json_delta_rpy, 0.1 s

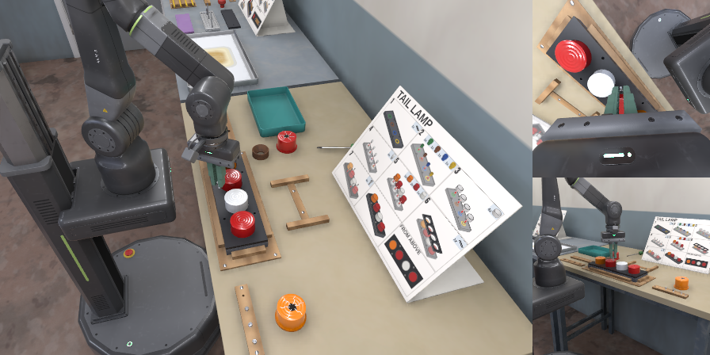R 294 -203 106, 0 -1 -100, -81 58 -1, 8. Base. Camera 236 -892 760, 18 70 -69, 97 -25 0

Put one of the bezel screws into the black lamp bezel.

{"arm": {"position": {"x": -0.3, "y": 23.0, "z": -2.1}, "rotation": {"roll": 0.0, "pitch": 0.0, "yaw": -1.1}, "grip": 0.00}}
